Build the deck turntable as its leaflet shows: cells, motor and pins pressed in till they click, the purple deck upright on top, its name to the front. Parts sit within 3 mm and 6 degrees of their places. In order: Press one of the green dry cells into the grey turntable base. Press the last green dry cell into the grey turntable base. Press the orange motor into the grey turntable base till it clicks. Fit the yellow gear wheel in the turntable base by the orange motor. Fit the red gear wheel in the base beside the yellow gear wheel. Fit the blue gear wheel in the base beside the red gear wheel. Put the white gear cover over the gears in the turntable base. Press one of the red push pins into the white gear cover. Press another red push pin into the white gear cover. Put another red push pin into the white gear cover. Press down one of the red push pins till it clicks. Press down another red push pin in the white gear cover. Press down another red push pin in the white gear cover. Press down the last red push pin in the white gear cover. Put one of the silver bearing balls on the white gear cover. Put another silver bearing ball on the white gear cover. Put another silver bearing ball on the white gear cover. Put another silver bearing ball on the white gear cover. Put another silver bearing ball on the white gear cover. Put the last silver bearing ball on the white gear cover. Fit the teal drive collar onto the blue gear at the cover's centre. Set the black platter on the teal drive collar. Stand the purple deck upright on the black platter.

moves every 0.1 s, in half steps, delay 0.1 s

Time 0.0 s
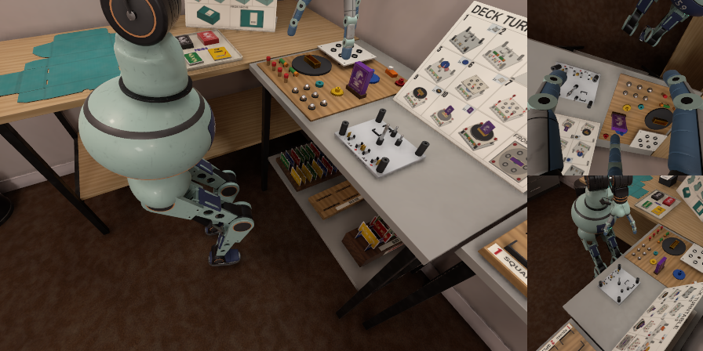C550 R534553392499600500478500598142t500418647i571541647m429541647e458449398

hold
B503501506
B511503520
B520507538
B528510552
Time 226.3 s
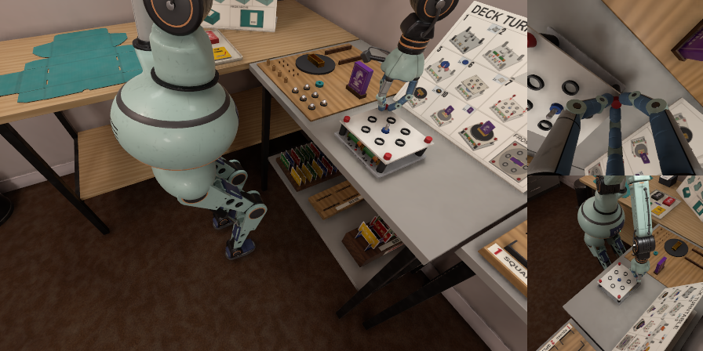C550 R584600399500600500581500558013t500488647i514508647m487508648e523475408

hold
Rt500497500i499500500
Ri499499500m500500499
Rt500499499
Rt500507499i496498500m506497499
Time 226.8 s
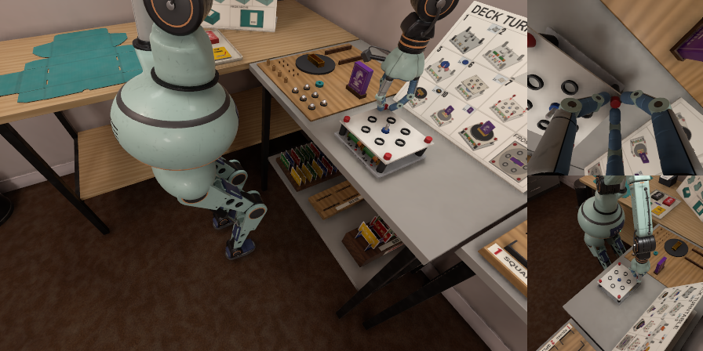C550 R584600399500600500581500558019t500483647i515508646m484509647e523475408

Rt500506500m505498500
Rt500505500i496498500m504498500
Rt500501499i499499499m502499499
Rt500508495i490494494m510494493
Rt500515491i482489488m519489487
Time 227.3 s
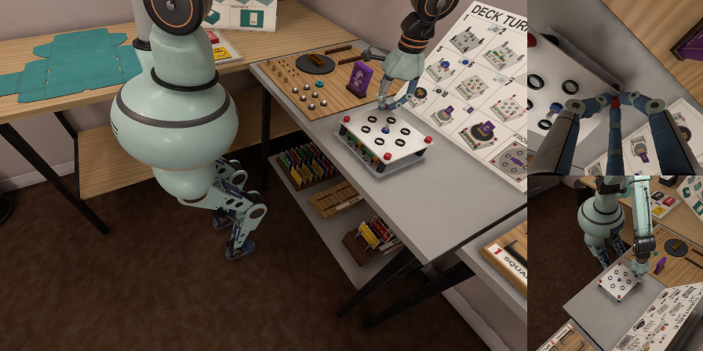C550 R584600399500600500581500558013t500487647i513507647m487508647e523475408

Rt500519489i477487484m524486483
hold
R500500500m522487485
R500508500
R500516500
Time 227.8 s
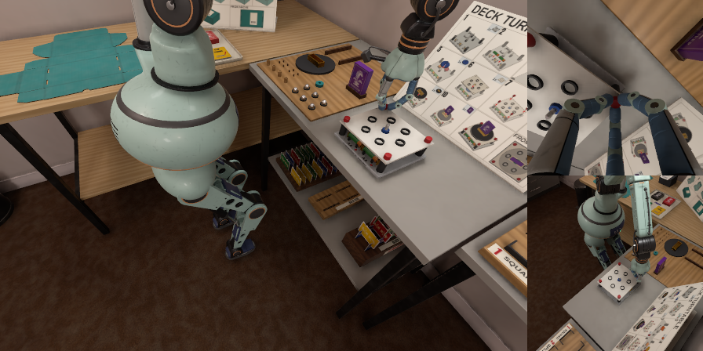C550 R584600399500600500581500558009t500488646i511506646m489507646e523475408

R500516500
hold
R500506500
R500498500
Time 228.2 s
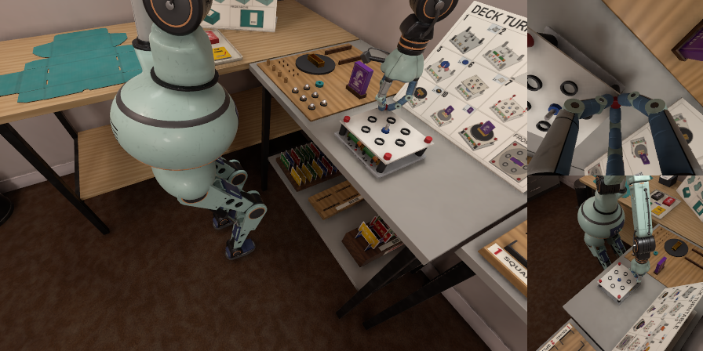C550 R584601399500600500581500558009t500489645i511506645m489507646e524476408

hold
Rt500515492i481489488m520488487
R500498500t500512494i485492491m516490490
hold
Rt500510495i488494493m512492493
Rt500503498i496498498m504497498
Rt500499500i501500500m499501500
Rt500497500i502501500m498502500
Rt500496500i504502500m496502500
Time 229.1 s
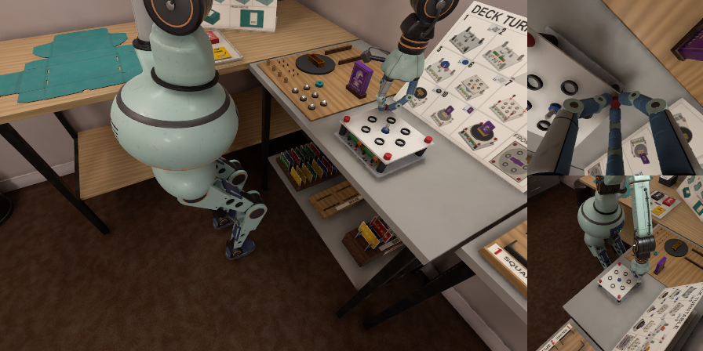C550 R584601399500600500581500558013t500486646i513507646m487508646e523476408

hold
Rt500497500i502501500m498501500
Rt500498500i501501500m499501500
R500498500t500498500
R500484500
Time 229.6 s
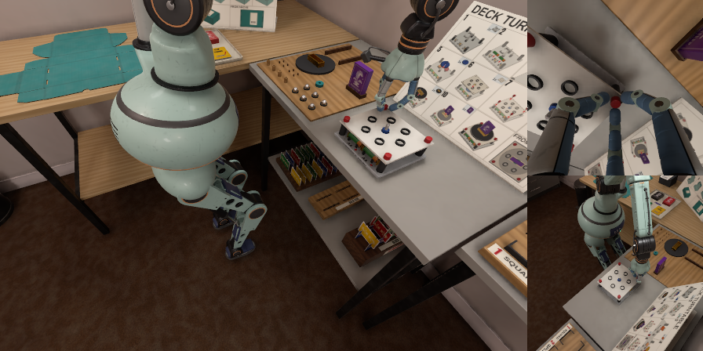C550 R584600399500600500581500558021t500482646i516509646m484509646e523476408

R494468499m499500500
R472462487i501501500
R446468475t500499500
R426480464
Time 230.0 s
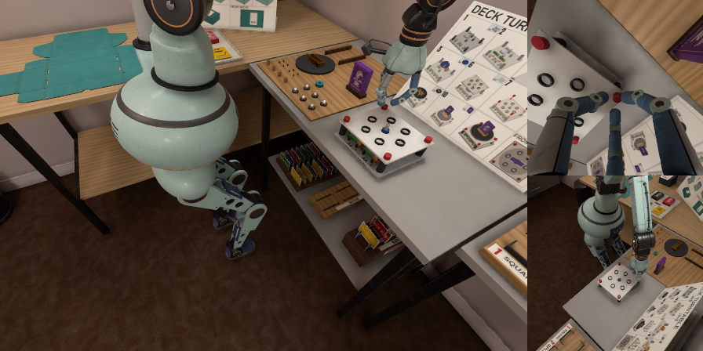C550 R581595398500600500581500558023t500481646i517509646m483510646e519471408

R417492458
R417500460
R420506463
R441512472
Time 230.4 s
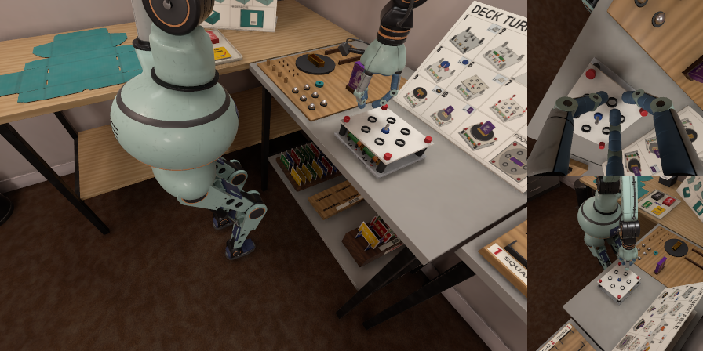C550 R564592390500600500581499558024t500480646i517510646m483510646e509463405

R461516481
R482512490
hold
R500500500
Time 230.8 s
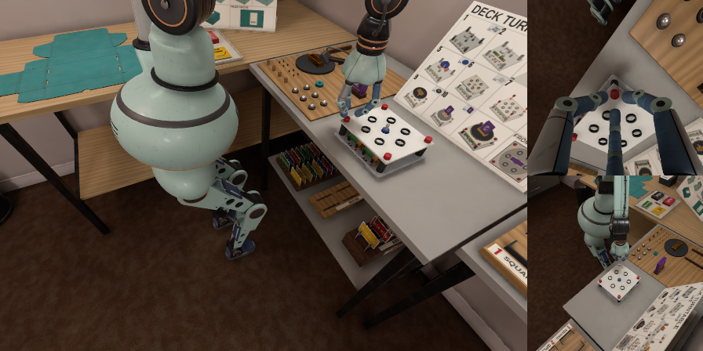C550 R554595385500600500581500558024t500480646i517510646m483510646e506462403

hold
R500502500
R500510500t500504499i495497498m506497498
R500520500498500500500t500502500i498499500m502499500
